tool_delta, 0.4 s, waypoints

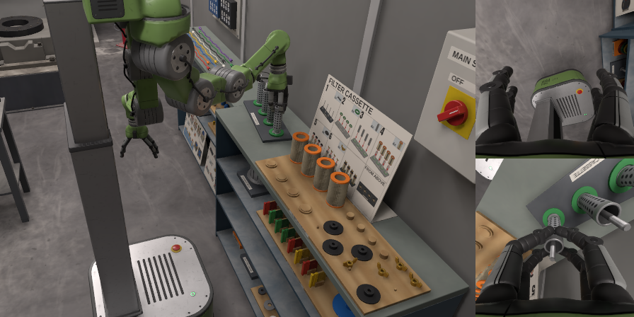R 178 742 1414, 10 99 -4, 32 1 95, 0, tips 19 -8 145, 18 8 145, -18 10 145, -18 -12 146. L -403 1047 1543, 0 100 0, 100 0 0, 126, tips 18 74 147, 18 -74 147, -18 -74 147, -18 74 147. Base. Camera 1622, 2 57 82, 100 -3 0

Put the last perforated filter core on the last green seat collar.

R502499508500500500500t499505498i500491496m500492497r500510496 L500500500500500502500r500500500 B500500500
